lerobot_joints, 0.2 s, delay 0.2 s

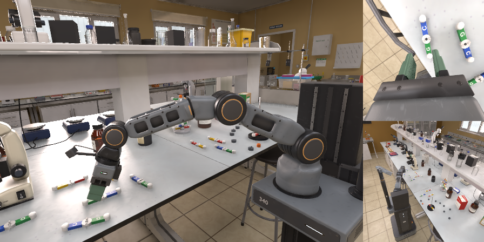R joints 24 55 50 3 50 -7, 694 -270 1014, 40 -13 -91, -31 -95 0, 40. Torso joints 521. Base. Camera 774 338 1369, -53 -81 -26, -83 56 -5
{"j1.pos": 23.7, "j2.pos": 54.8, "j3.pos": 50.2, "j4.pos": 3.1, "j5.pos": 50.1, "j6.pos": -7.0, "grip.pos": 42, "t1.pos": 521.0, "forward.pos": 0.0, "left.pos": 0.0, "turn_left.pos": 0.0}

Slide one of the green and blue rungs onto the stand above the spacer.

{"j1.pos": 24.2, "j2.pos": 57.3, "j3.pos": 48.6, "j4.pos": 4.0, "j5.pos": 49.3, "j6.pos": -9.0, "grip.pos": 42, "t1.pos": 521.0, "forward.pos": 0.0, "left.pos": 0.0, "turn_left.pos": 0.0}
